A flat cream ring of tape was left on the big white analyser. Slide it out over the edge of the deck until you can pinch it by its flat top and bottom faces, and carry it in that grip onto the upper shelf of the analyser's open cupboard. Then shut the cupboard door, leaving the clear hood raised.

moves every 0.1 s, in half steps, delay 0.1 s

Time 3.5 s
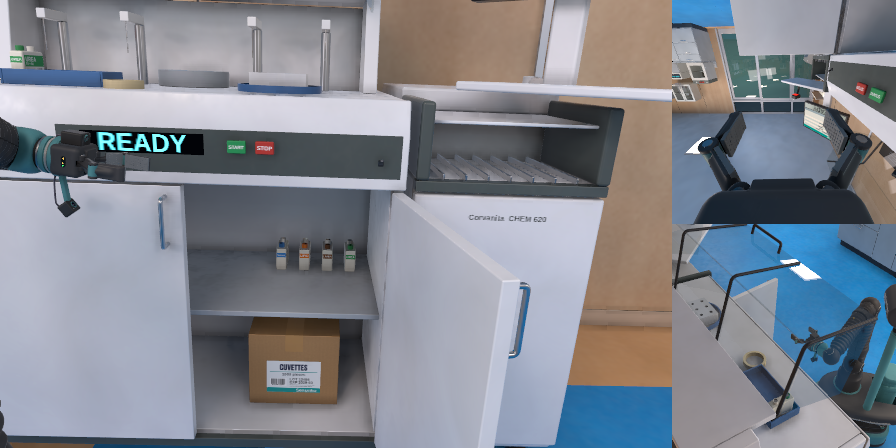C516 R417537461599513499501502600096e392513373

hold
R500494500
R500482500e500482500
R500464500e500464500
R501452498e501456498
R500450500e501458498
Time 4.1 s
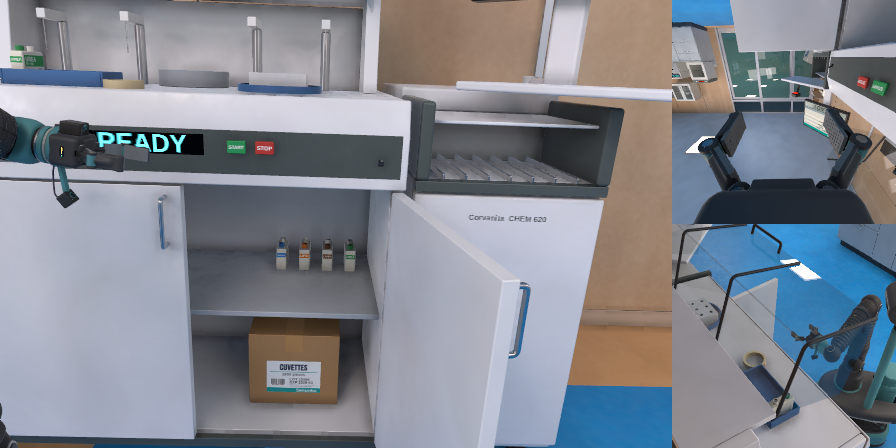C516 R417532461599513499501502600096e392509373

R500454500e500458500
R500458500e500458500
R501460498e500458500
R501470498e499458502
R500486500e499474502
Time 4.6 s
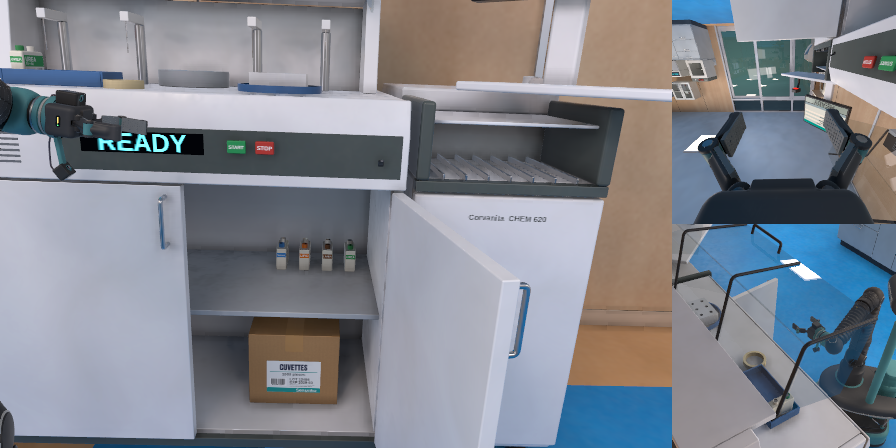C516 R417520461599513499501502600096e392498372

hold
hold
hold
hold
R497494507506502507460
R493490516513504515460
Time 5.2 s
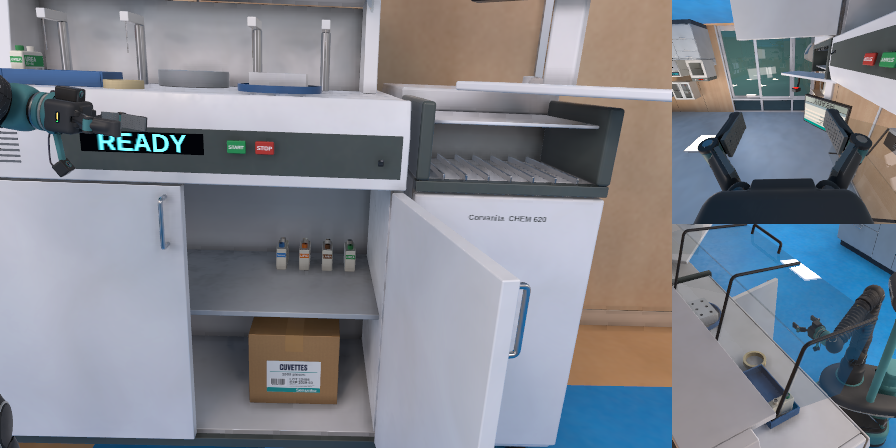C516 R417519461599513499501502600096e392495373

R489484526521508522460
R486478533529510528500
R482474540534512532500
R480474546537512536461
R479474548536512538500
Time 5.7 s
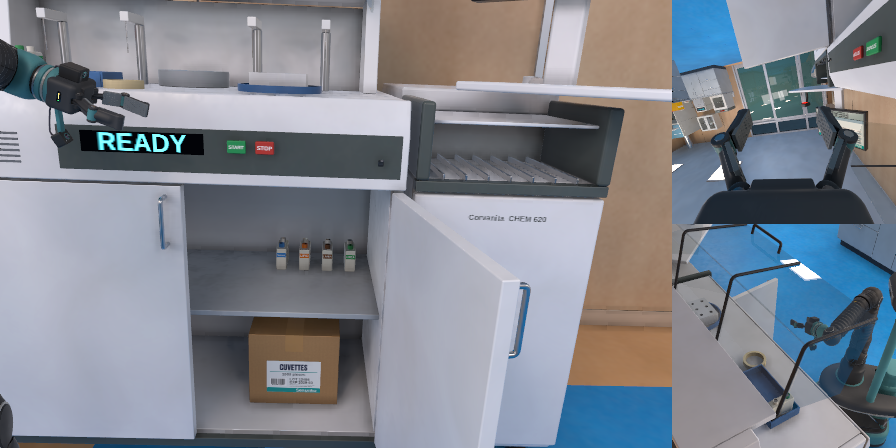C516 R413514469594535496510482598073e390495379

R480472546538512538500
R479470548539512537500
R479470548539512537500
R479472548536512538500
R479470548536512538500
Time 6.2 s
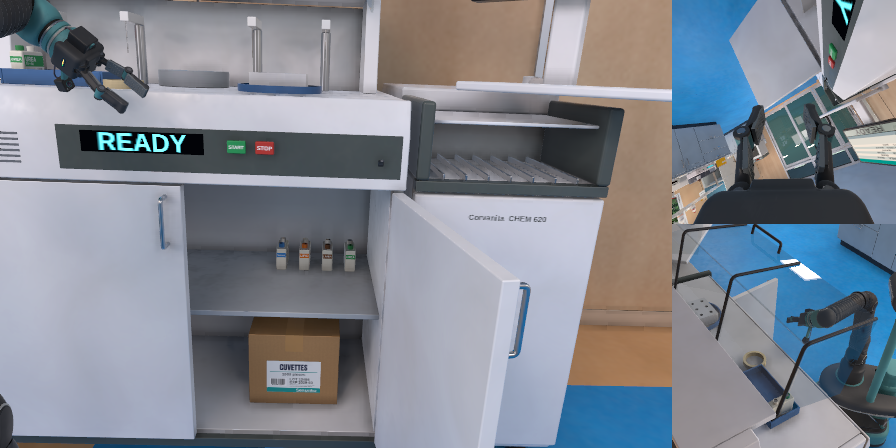C516 R407507482576565504532457584050e387497390

R478470549538512538500
R477468551538512538500
R477468551538512538500
R477470553538514538500
R478468554536514538500
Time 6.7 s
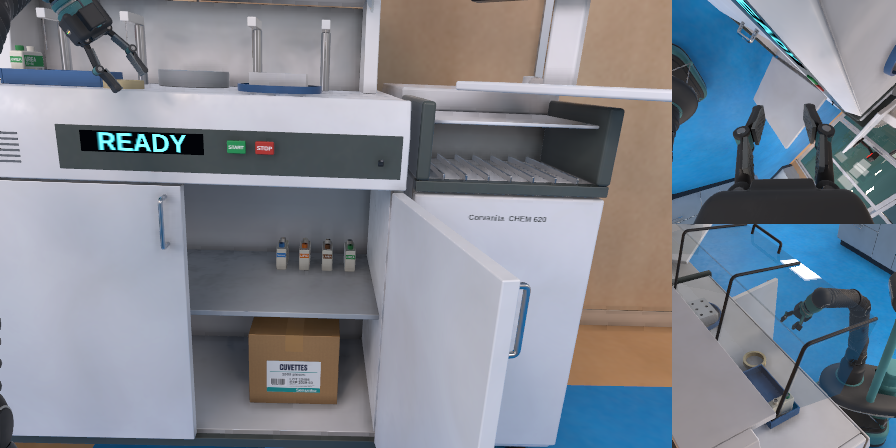C516 R401498495550584522559448562050e387500401

R478470556536512538500
R477472558538512538500
R475474561537514540500
R475480568534514541500
R475486572532514542500
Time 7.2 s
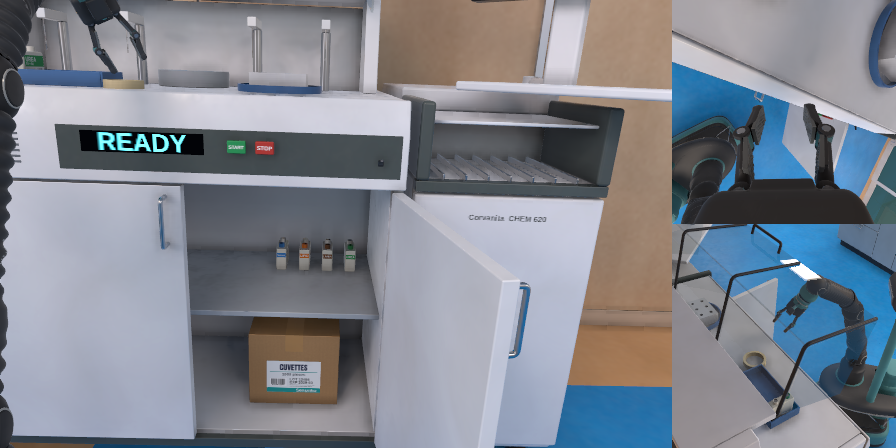C516 R395491510524586546583457536050e389503410

R475494576529516543500
R475504583529516543500
R476510579526514540500
R479512567521512536500
R484512552515510526500
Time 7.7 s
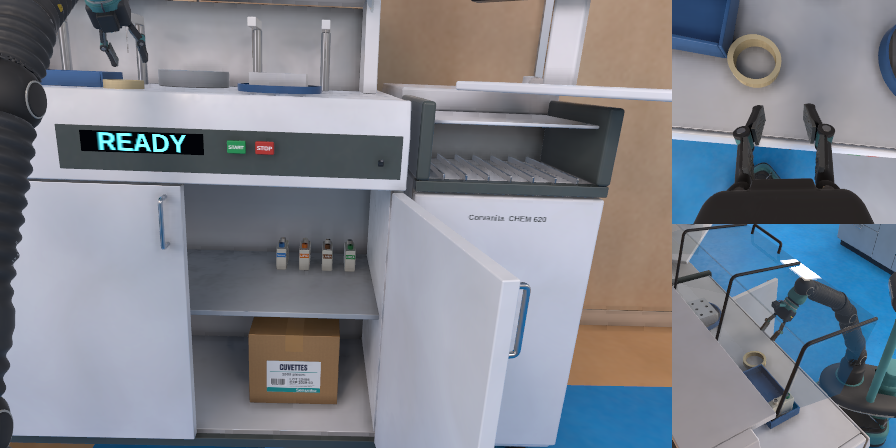C516 R388490531500576566598486515050e391506418

R490508533510506517500
R495504517505502509500
R499502508503502503500
hold
hold
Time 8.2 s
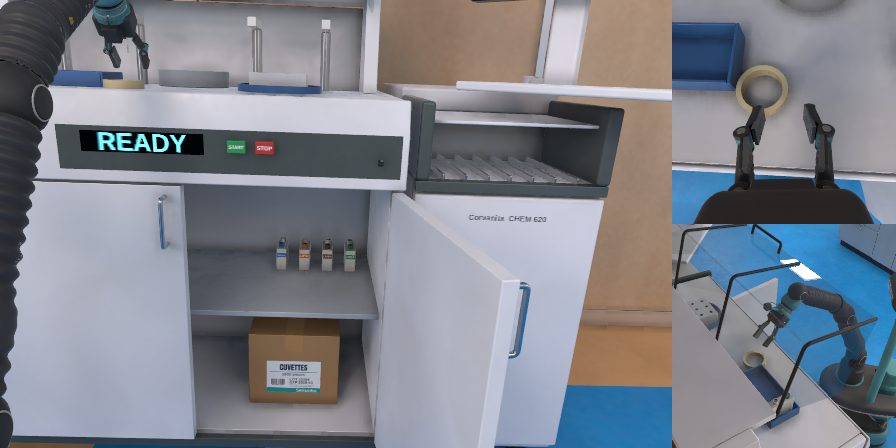C516 R385492539494570571600500509050e391507419

hold
hold
R499502508501494494500
R497506516501486487500
R494510528502478481500
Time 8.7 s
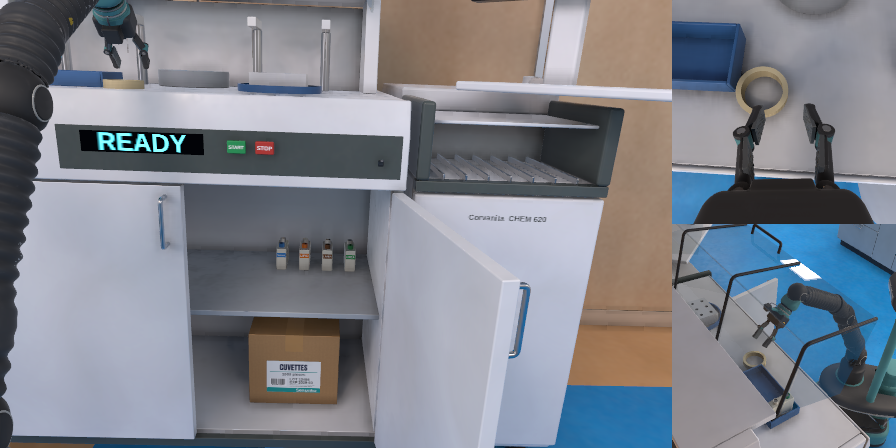C516 R385492540494569572599497512050e391508420

R493512536502476477500
R492528547502482481500
R493540545502490490500
R500532511496504505500
R504518471489516515500
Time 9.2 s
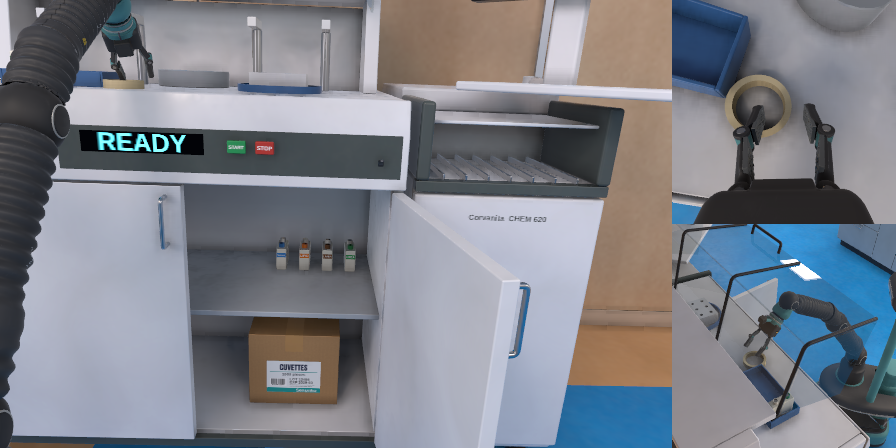C516 R383499550493570571595483526050e391514430

R505506443486522518500
R500508435483522519500
R497506431485516513500
R499504432489508506500
R501502448492502503500
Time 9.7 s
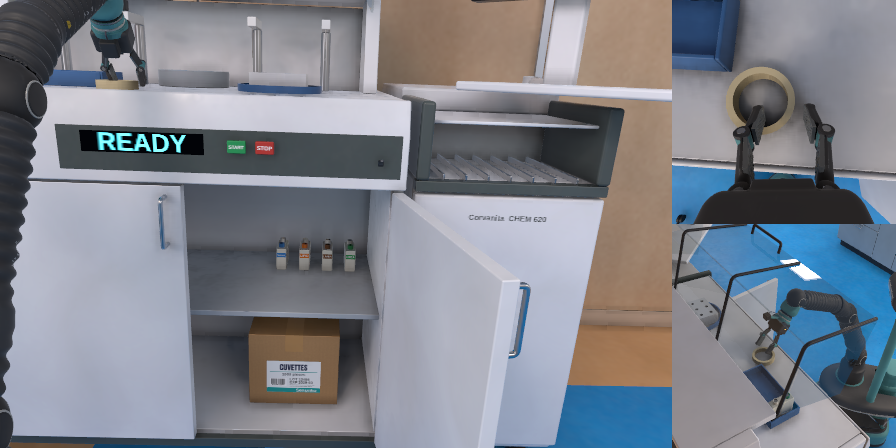C516 R384501535494577563599499511050e391506417

R502500470
R505500498
R507498518
R508500532
R507498529500500500460
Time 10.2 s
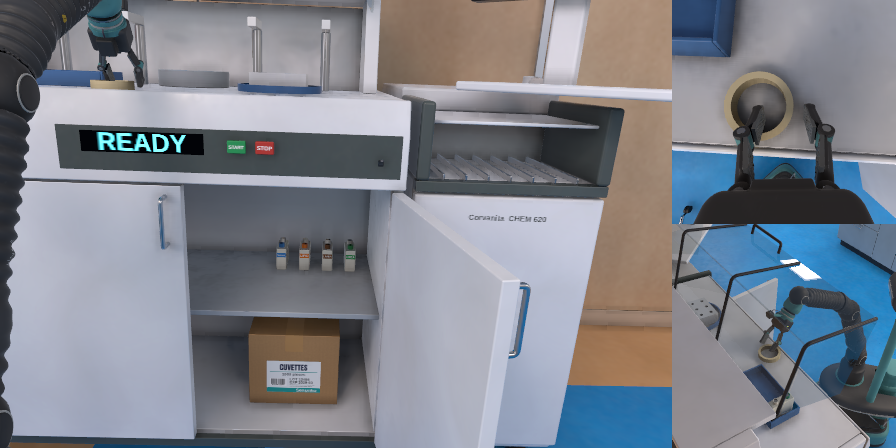C516 R385501532493579561599500511050e391504412

R504500517500500500460
R500500504500500500460
hold
R500500500500500500460
R500498500500500500475
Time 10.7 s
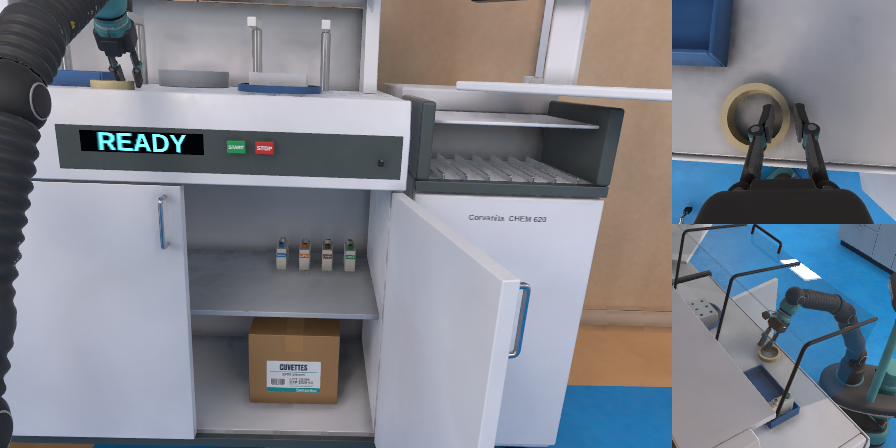C516 R385501535493579561599500511016e392507418

hold
hold
hold
R502498501494500499500
R502496501486500498500
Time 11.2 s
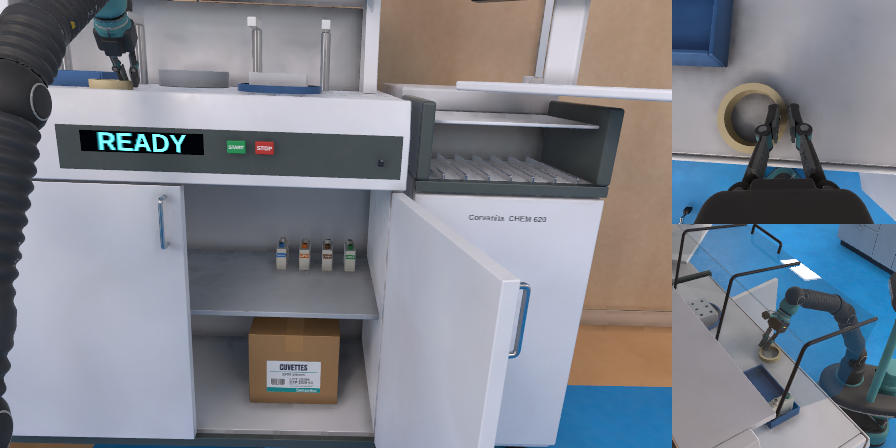C516 R385501535493579561599500511012e392507419

R501498494
R500500480
R501500472502500501500
R501504474504500502538
R502502481
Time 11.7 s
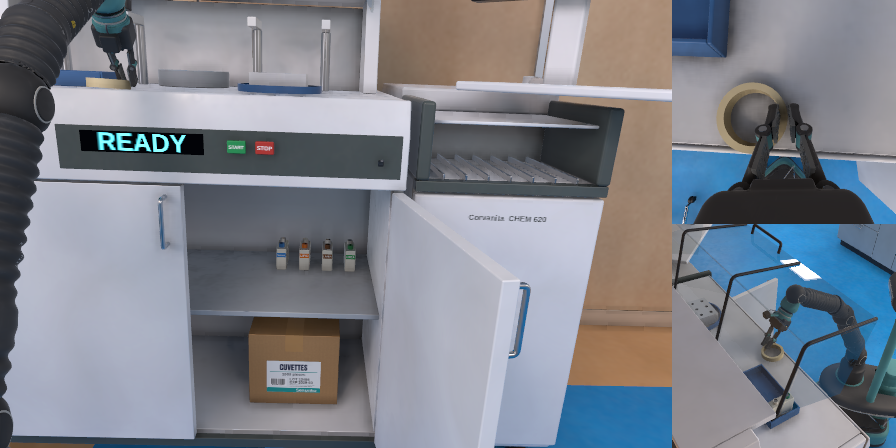C516 R386501532493582557599500511012e391508420

hold
hold
R500500500
hold
hold
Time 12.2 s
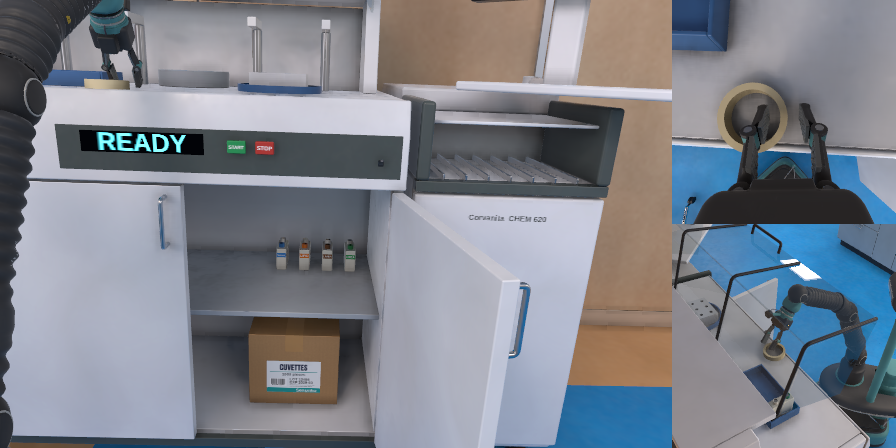C516 R386501530493582557599501511048e392505415

hold
R499500497
R494498484
R488496468
R488494458
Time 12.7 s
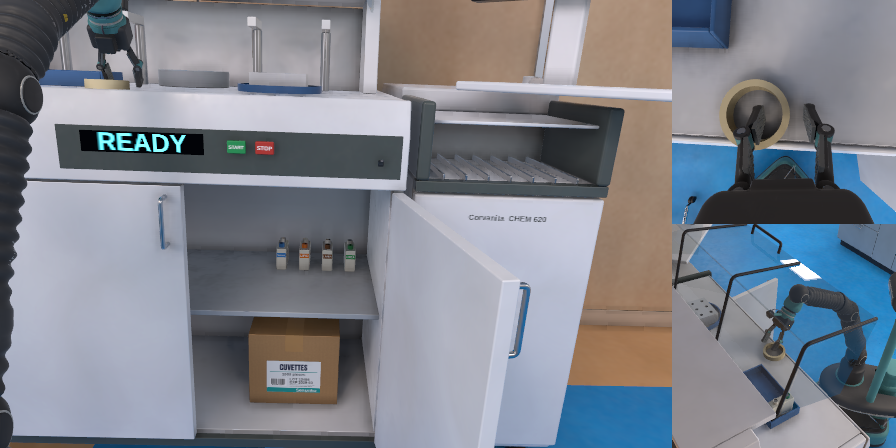C516 R385501528493582557599501511050e392504414

R493496457
R497498462
R500500470
R501500483
R501498492
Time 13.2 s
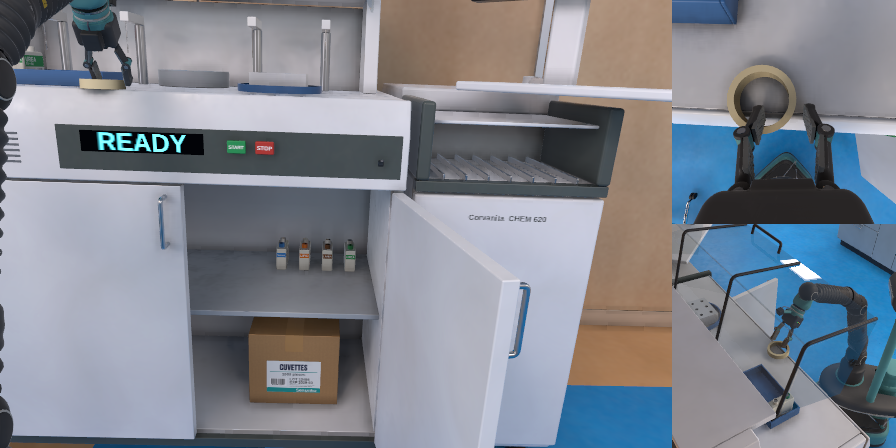C516 R383500519493582557599501511050e391499401

hold
hold
hold
R501500494
R499496488
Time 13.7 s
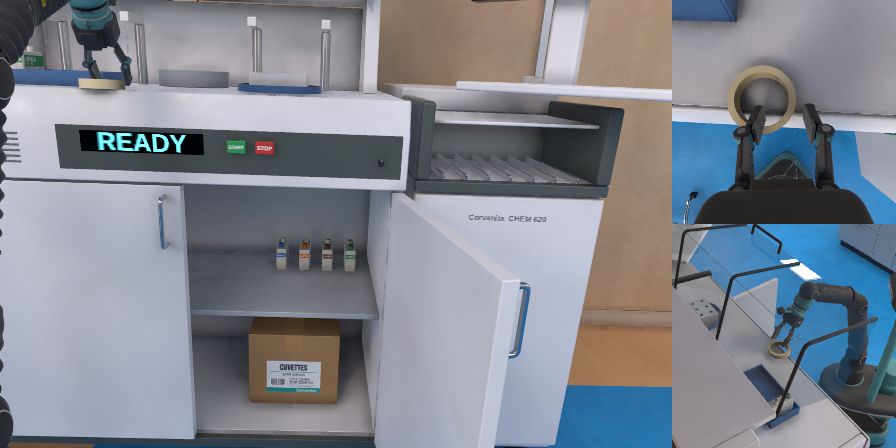C516 R383500518493582557599501511050e391499400

R500482491
R499470497500502500481
R498470490507512510500
R496480479515524522500
R496488465520532529500
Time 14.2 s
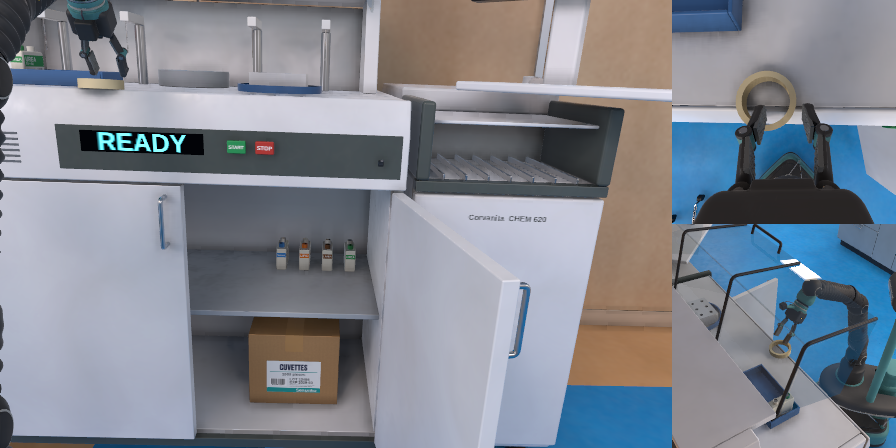C516 R383495515493579560600505505040e391499399

R494496464523536532500
R493498462524534535500
R495500463525530537500
R495502467524528539500
R494504473524528539500
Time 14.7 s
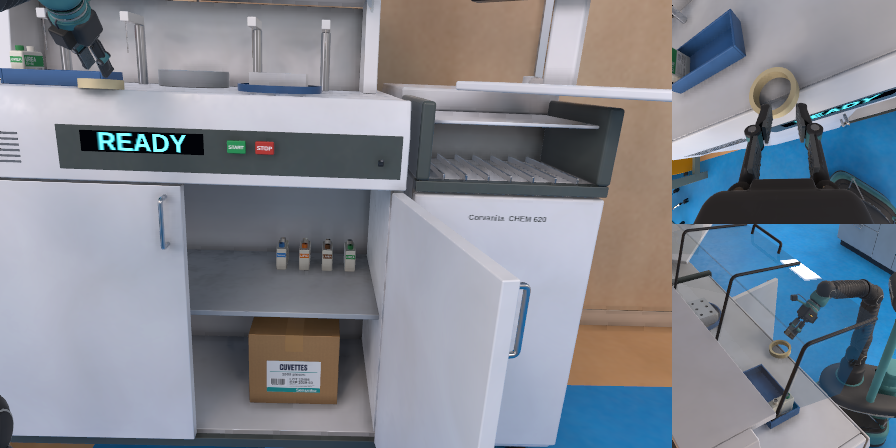C516 R381494506492562578590538480031e393495374

R495508482525526542500
R496510489525522544500
R495514496522520545500
R495516498522518545500
R495516498523516547500
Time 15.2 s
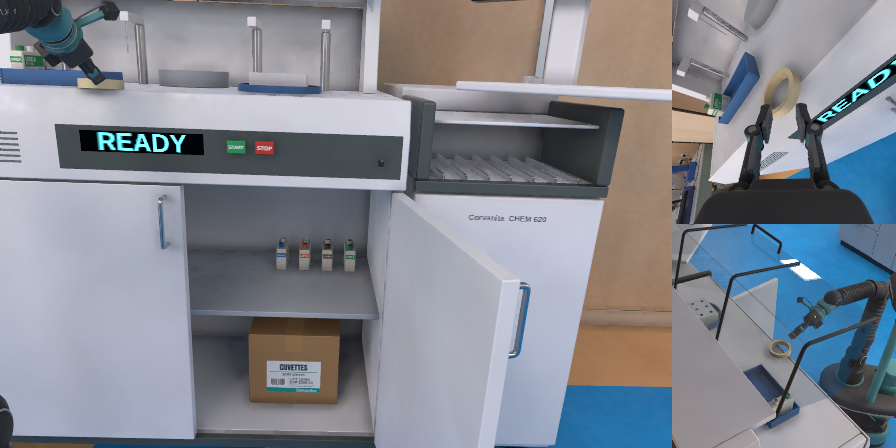C516 R380497503490539591563574475031e394495357

R496514498523514547500
R496514498523512547500
R495514498520510548500
R494514499519508546500
R496512498517504540500
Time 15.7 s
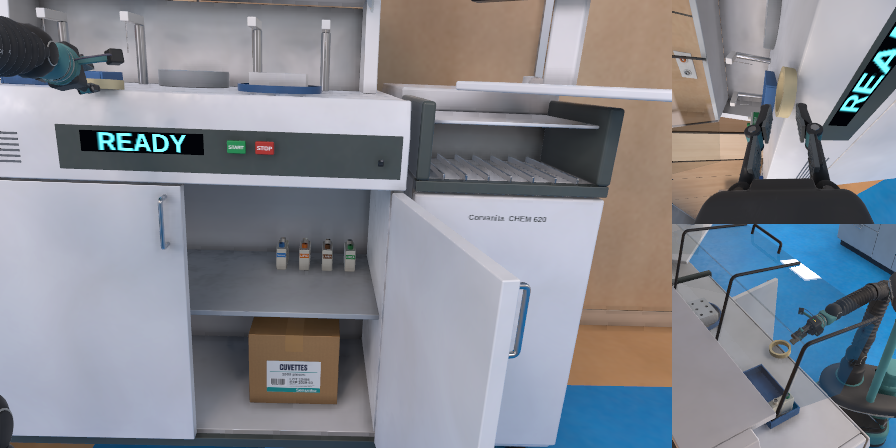C516 R379501503489515598521597487031e395496350

R496510498513502530500
R496506498509500519500
R498504499504500511500
R500500500502500505500
hold
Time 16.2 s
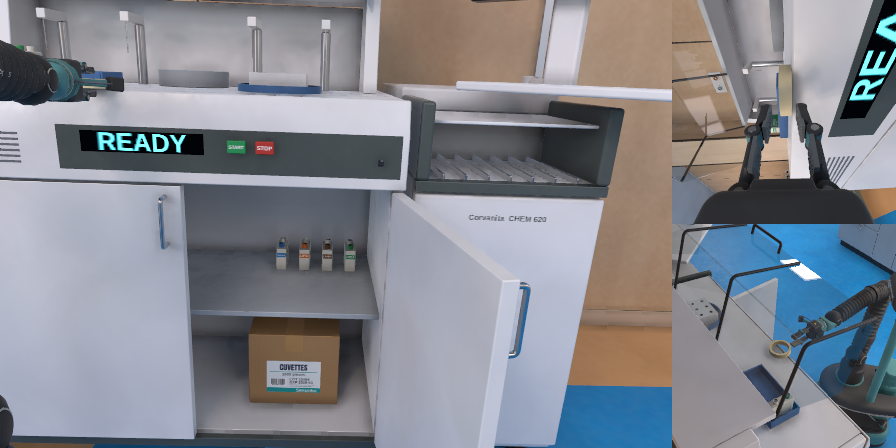C516 R378503502489504599501600496031e395496349

hold
hold
R499502513
R498502525
R496504533
R495502535
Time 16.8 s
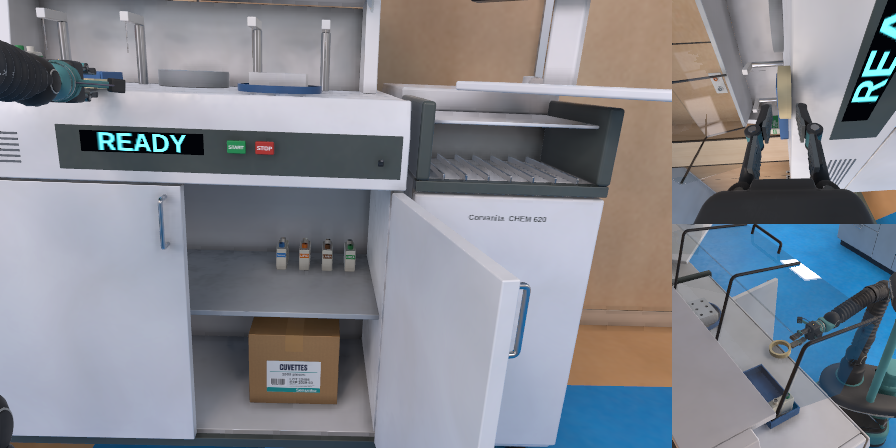C516 R378503505489504599500600496031e395496351

R496502533
R498500525
R499500513
hold
hold
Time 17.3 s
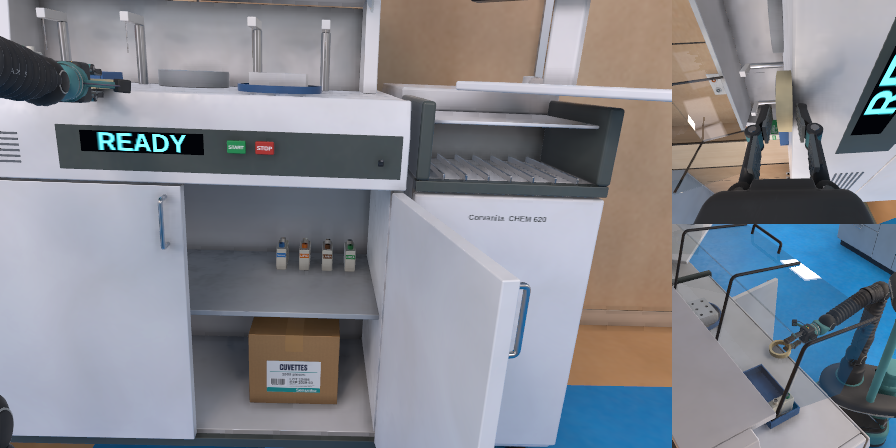C516 R377504512489504599500600496031e394495359

R500500500500500500469
hold
hold
hold
hold
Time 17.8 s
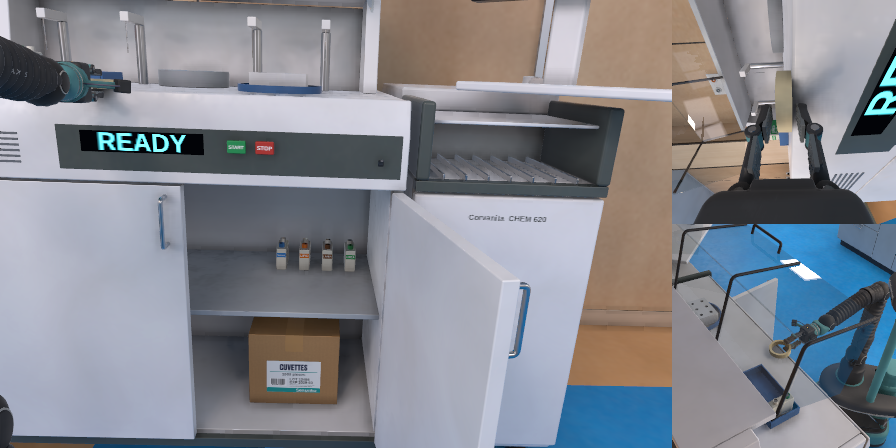C516 R377504512489504599500600496027e394495359

hold
R502496496
R502484486
R504472476
R503474469
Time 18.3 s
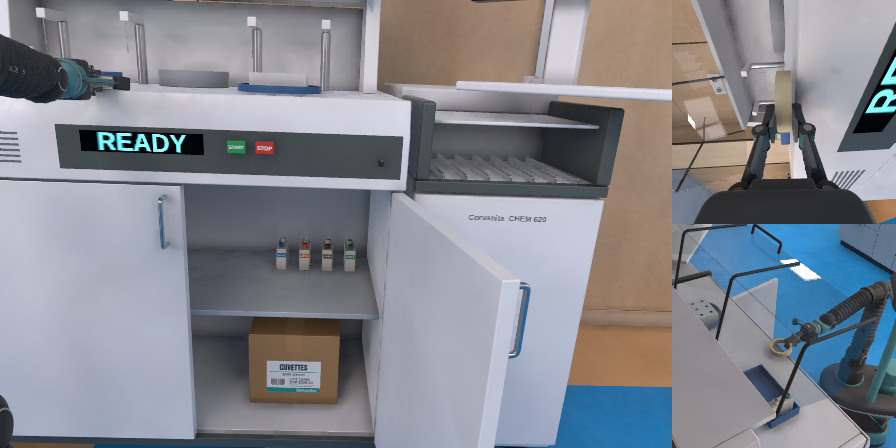C516 R377502510489504599500600496018e394495358

R503484469
R503492477
R502496490
hold
hold
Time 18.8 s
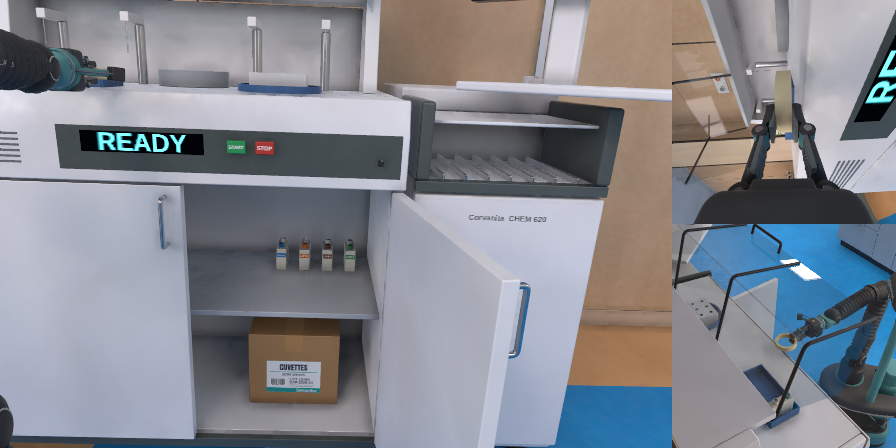C516 R378498505489504599500600496018e395496351

R510494482504502500500
R521488463506504501500
R537488440506506501500
R553498429504510500500
R568520421502514501500
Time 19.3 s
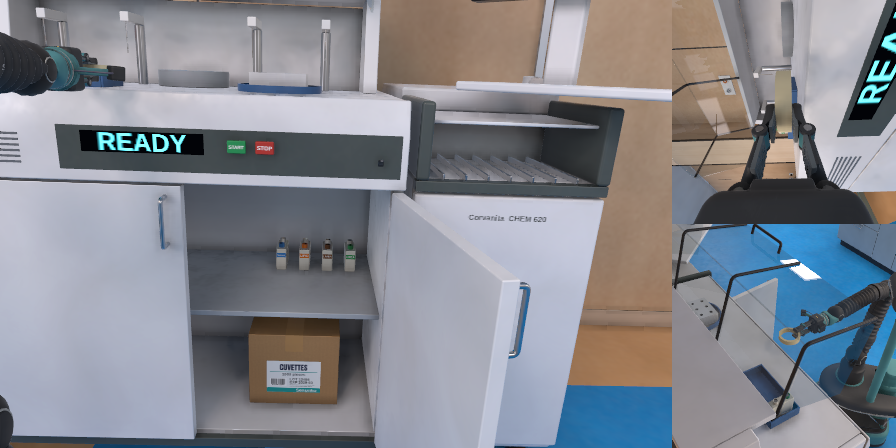C516 R383497496492500600500600500018e395498344

R579546424496518500500
R586572439491520500500
R587592457487520501500
R586604474484520502500
R583608484482520501500
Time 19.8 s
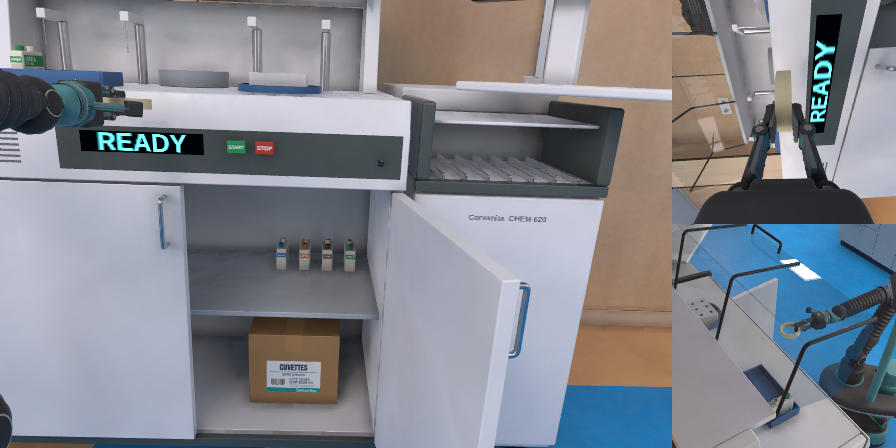C516 R403514479508506599499600494018e390504326

R581610494481520503500
R580610498481520503500
R578610506483518504500
R579612513484516502500
R578610526484512502500
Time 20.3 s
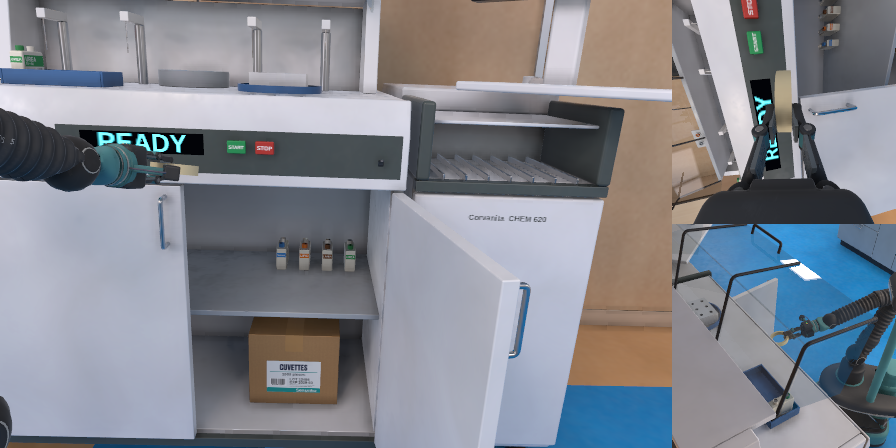C516 R423543479524521595495598480018e383501334

R577604534485510504500
R574600546487510505500
R572596556489508504500
R570592566490506502500
R566588573493504501500
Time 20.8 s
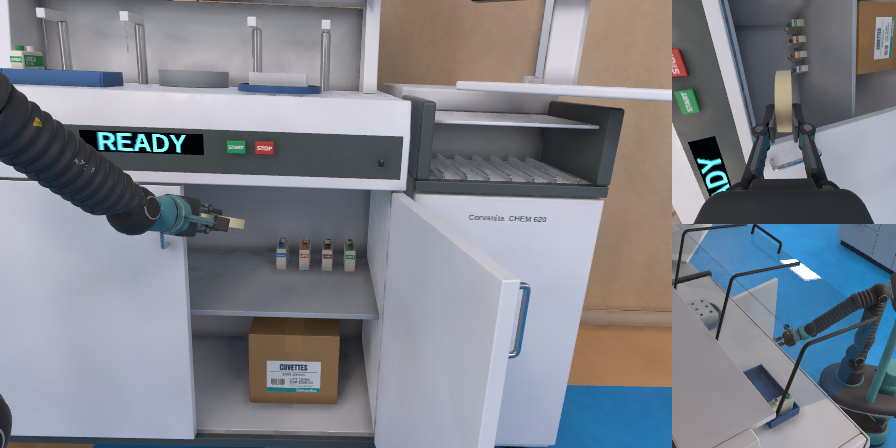C516 R443569490530533590490594469018e390495363

R564586578495504502500
R560584581495502502500
R555582583495502502500
R551582588496502500500
R544584594497502501500
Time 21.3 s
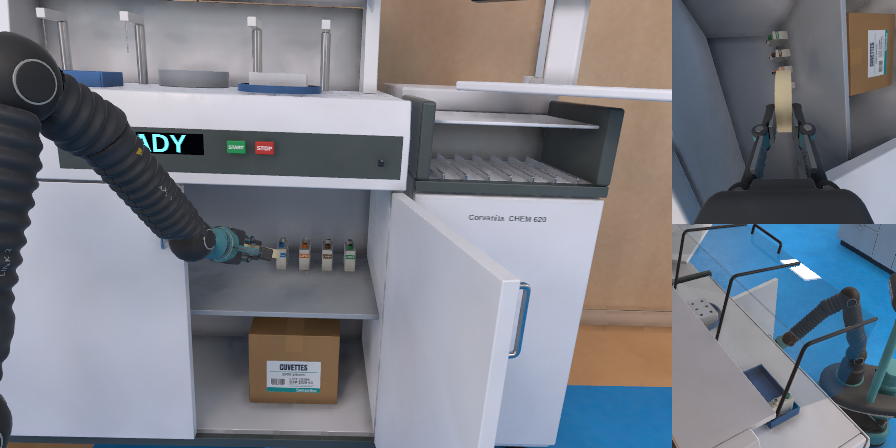C516 R459592512531539587487592464018e408500398

R535584594497502501500
R525582596497504501500
R518582598
R507578593497502501500
R500570585497502501500
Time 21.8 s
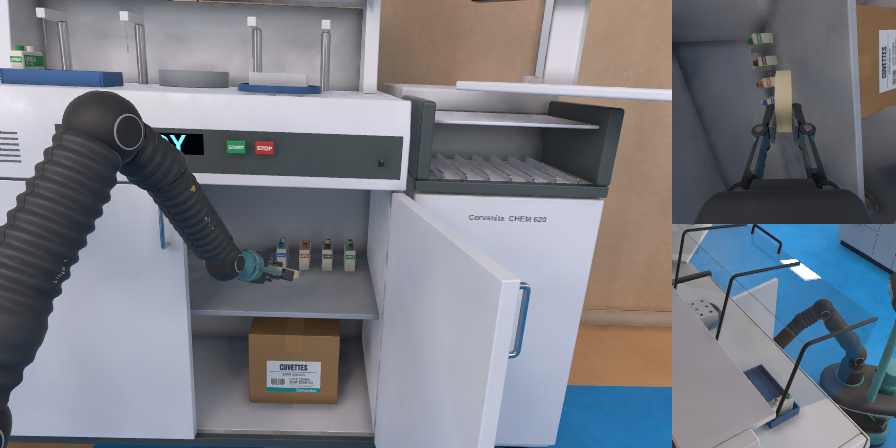C516 R467614537533541585485591461018e420516427

R498556569500502500500
R500546550500502500500
R503534534
R502526525500500500538
R502514514
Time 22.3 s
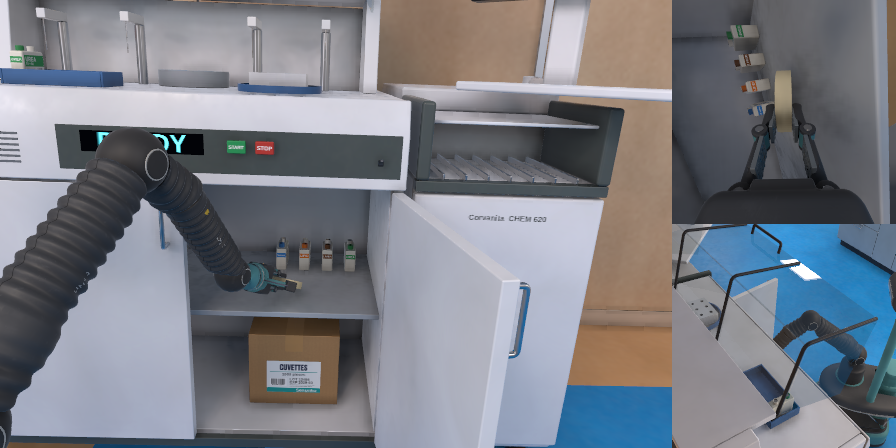C516 R467627551534543584484590460018e423530442

hold
hold
hold
hold
hold
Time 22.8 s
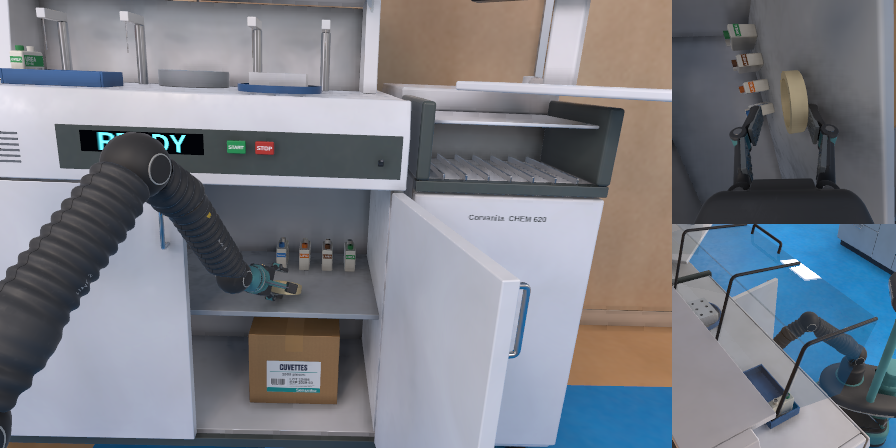C516 R468628552534542584484591461056e423532443

R500500500495500502500
R502502501489500506500
R501502503483500508500
R501504503478500510500
R500504504474500508500
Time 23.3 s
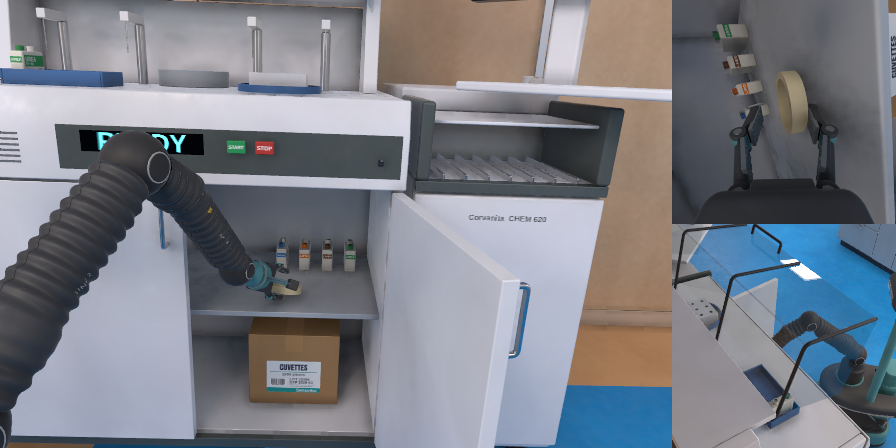C516 R468629553532551580480586452056e423531443

R501504503474500508500
R497502492481500509500
R494498480486500507500
R490498474
R489496475
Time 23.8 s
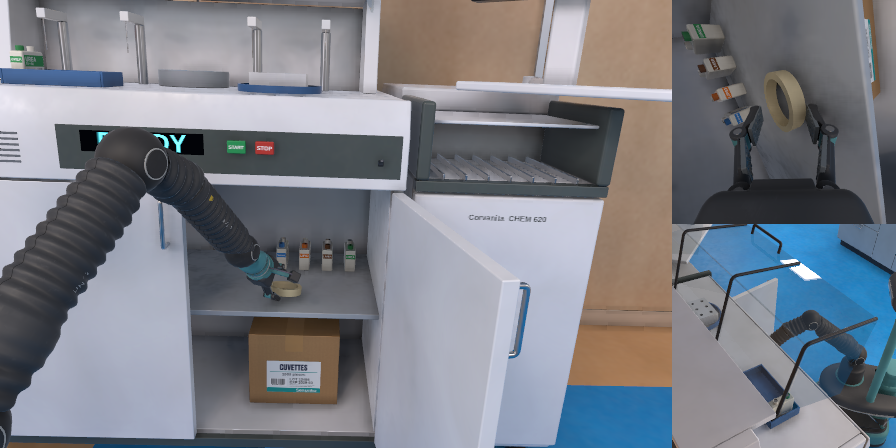C516 R467629551528567569475575438056e423530442

R494498484
R497498492
hold
hold
hold
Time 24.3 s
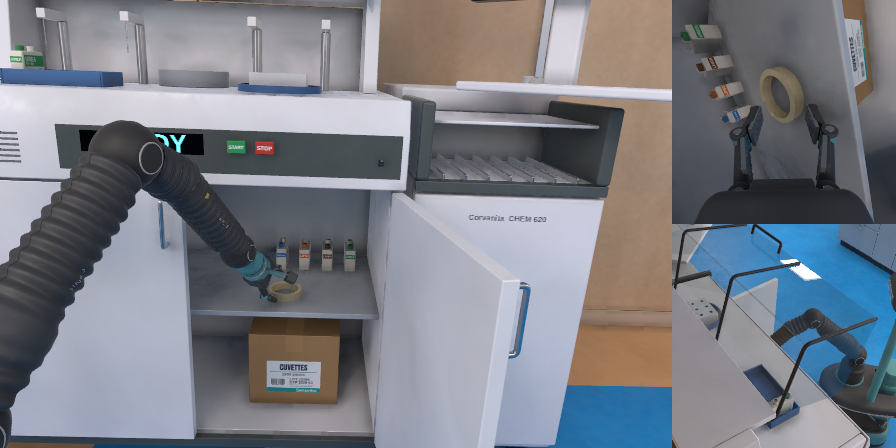C516 R466629548528567569475574438056e422527439

R507490484498502499500
R517476466497504501460
R530458447497508501460
R538448434497510503460
R548436421497512503500
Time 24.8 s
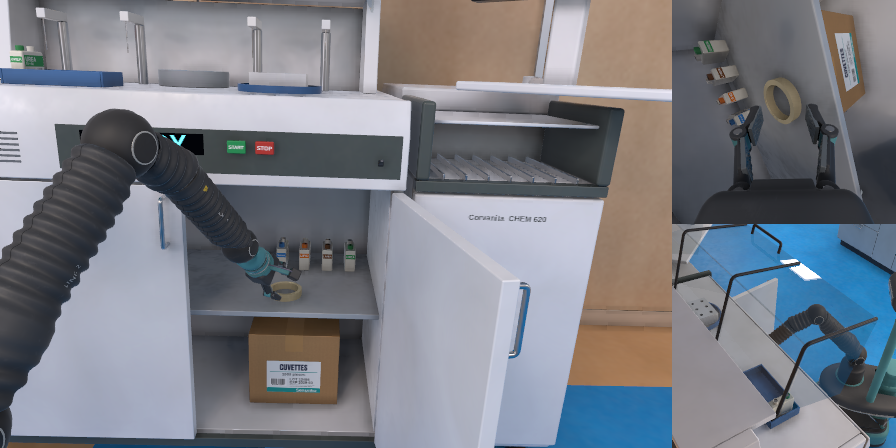C516 R470623539530568567472573438056e422523434

R558428412496512500500
R564422410496514500460
R564422410497514501473
R567420412497514501500
R569420412496514500500
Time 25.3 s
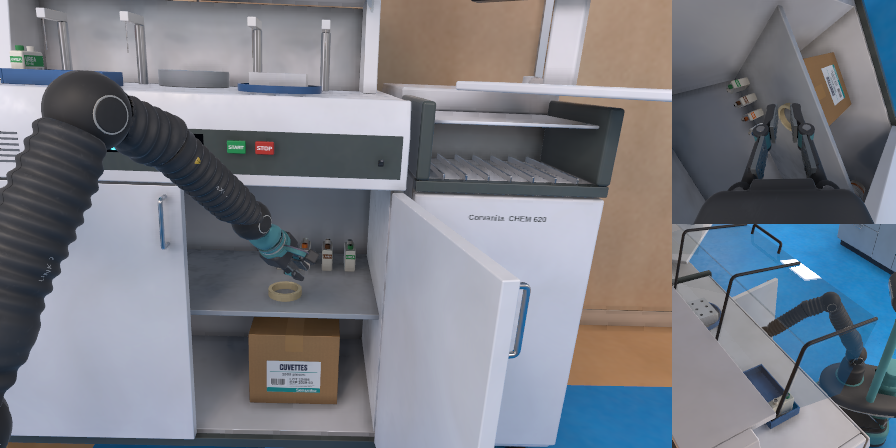C516 R485603516537570561464572440016e421509415

R568418414496516500500
R567418416498516499500
R570414419498516499500
R570412421498516499500
R571412424497516501500
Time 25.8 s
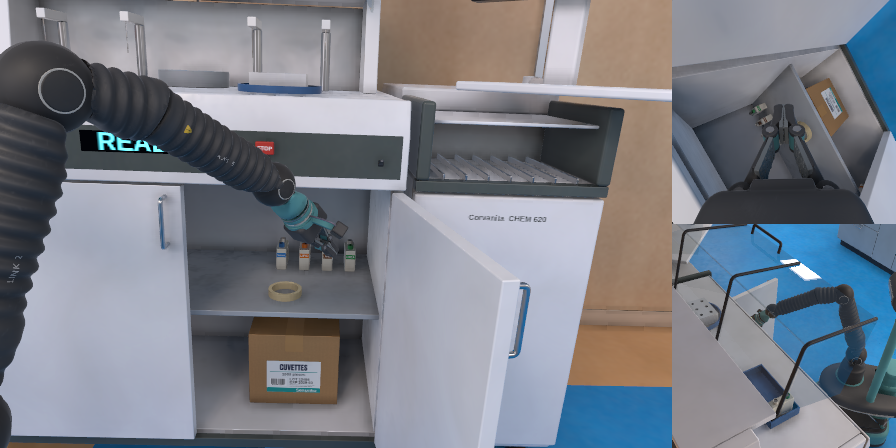C516 R502581494545571554456571444000e418502398

R570412426497516501500
R572414427497518501500
R573412427500518500500
R575416428500518500500
R578418427497518501500
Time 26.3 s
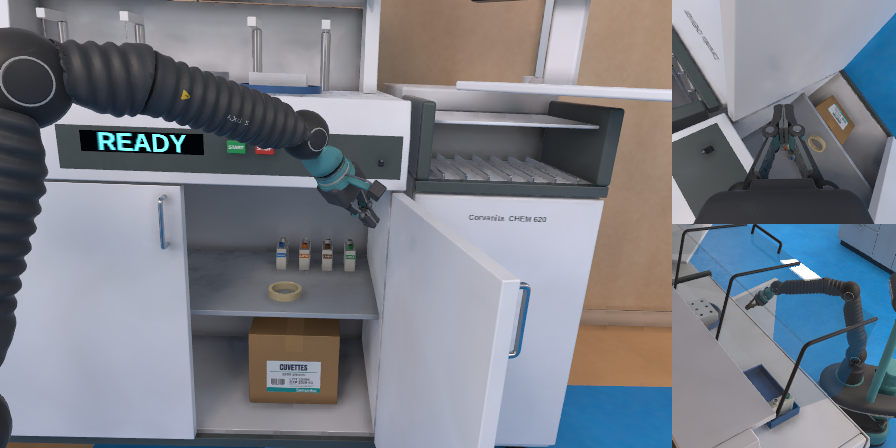C516 R521558475552572547447570451000e416499389

R582424427497518501500
R587432427500518500500
R594446425500520500500
R601460424498520499500
R605482424498522499500
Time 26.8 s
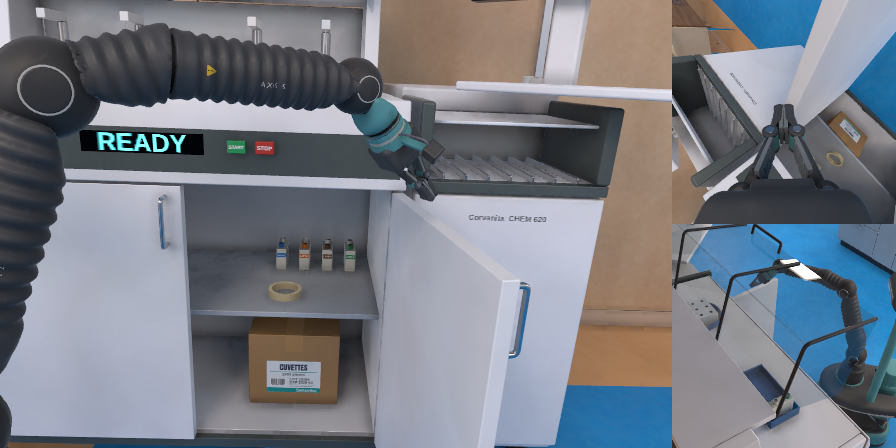C516 R544540455558573537439568460000e424501387

R604500423500522500500
R596528422498522504500
R581550420497520507500
R554566432495518511500
R528570447496516514500
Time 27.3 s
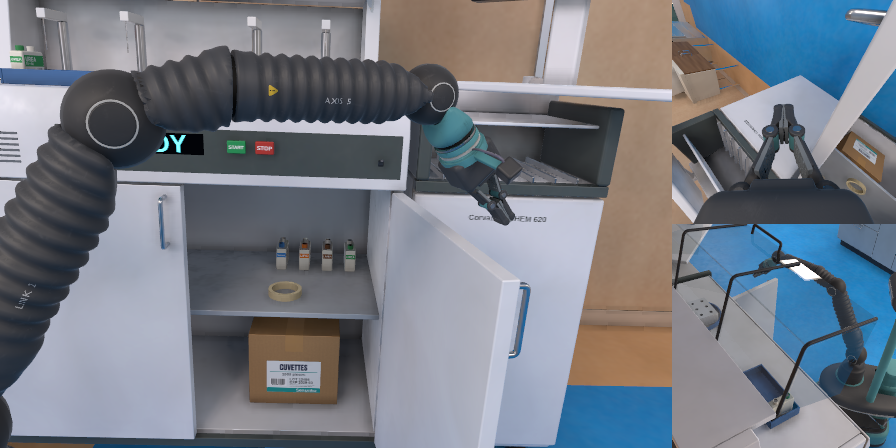C516 R569546434560576524429565471000e442508387

R509558465496510514500
R501542478496506509500
R496520489498504505500
R497508497
hold
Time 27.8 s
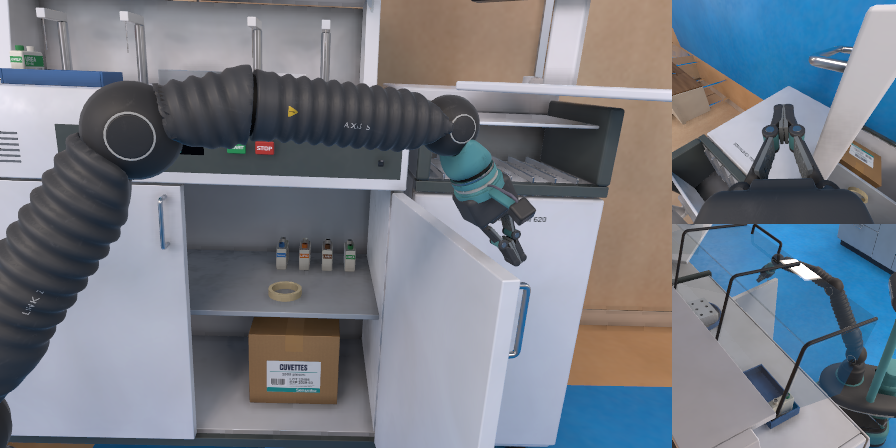C516 R570557426554582518422557475000e447511386

hold
R484500497
R468500493
R461496489
R459500489
R445500487500498500500
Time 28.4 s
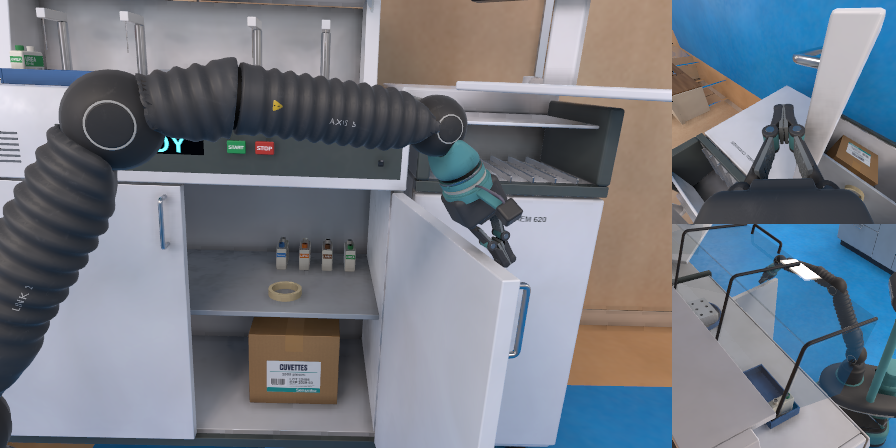C516 R565557425555582518422557475000e442508385

R430500485
R409500484500498500500
R392498487500496500500
R382498494499494502500
R380500504499492502500
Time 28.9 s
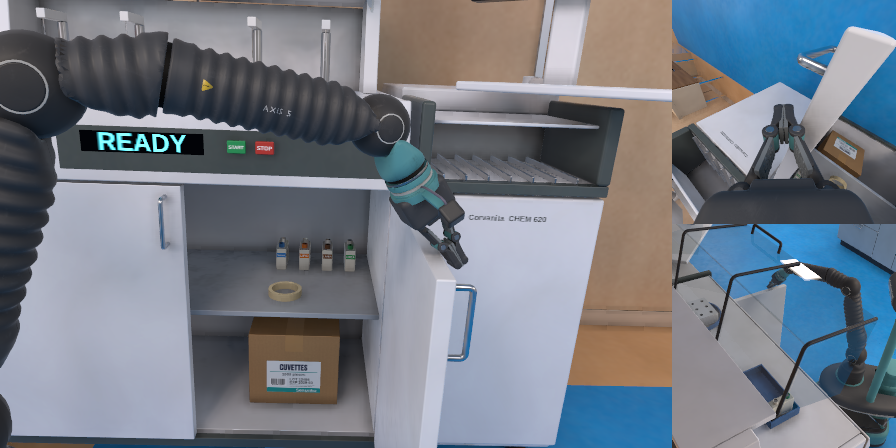C516 R544557422555581519423558473000e422499379

R380500510499488502500
R381500518499486502500
R383500527499484502500
R384500536499482502500
R387498544501478503500
